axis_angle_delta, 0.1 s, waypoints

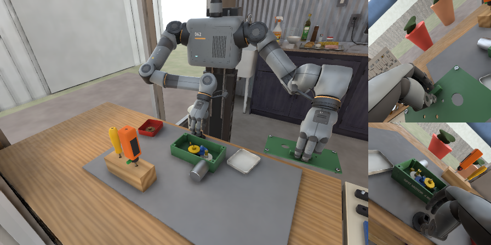R 459 69 53, -1 0 -100, 99 -17 -1, 34, tips 17 22 124, 26 72 125, 6 72 125, -13 40 67. L 615 446 163, 0 0 -100, -99 16 0, 6, tips 18 -37 124, 25 -60 124, 6 -58 124, -13 -38 60. Camera 1143 325 548, -76 -38 -53, -42 91 -4

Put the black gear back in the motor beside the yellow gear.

right position: -0.1 0.0 -1.9; rotation: 0.78 0.22 0.58 0.2; gripper: 3.4; thumb: 0.0 0.0 0.0; index: 0.0 0.1 -0.1; middle: 0.0 0.0 0.0; ring: 0.0 0.0 0.0
left position: 0.1 0.0 0.2; rotation: -0.89 -0.04 -0.46 0.8; gripper: 0.0; thumb: 0.4 -3.0 -1.3; index: -0.1 1.3 -0.5; middle: 0.0 1.4 -0.7; ring: 0.0 0.0 0.0
